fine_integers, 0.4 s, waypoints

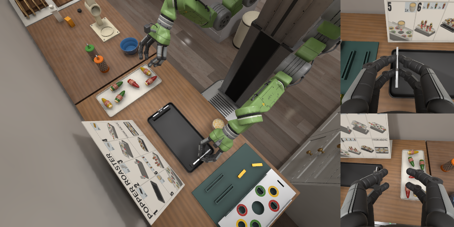R 592 -210 1117, 67 6 -74, 9 -100 0, 40, tips 18 -27 146, 18 28 146, -18 28 147, -18 -28 146. L 649 233 958, 71 1 -71, 0 -100 0, 0, tips 18 7 146, 18 -8 146, -18 -8 147, -18 7 146. Base. Camera 802 230 1674, -21 -31 -93, -78 62 -3
59184,-21015,111692,-28998,-1242,-11152,3951,1842,-2747,14625,1842,2804,14650,-1842,2806,14650,-1842,-2772,14649,64863,23292,95832,-28980,-42,-12012,0,1842,740,14607,1842,-810,14574,-1842,-804,14661,-1842,733,14634,0,0,0

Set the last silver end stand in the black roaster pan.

59178,-20989,111701,-28974,-1229,-11177,3978,1842,-2766,14630,1842,2830,14656,-1842,2830,14656,-1842,-2799,14655,64836,23179,95476,-29023,-36,-12015,53,1842,-572,13960,1842,881,13702,-1842,1236,13607,-1842,-1264,13632,0,0,-1
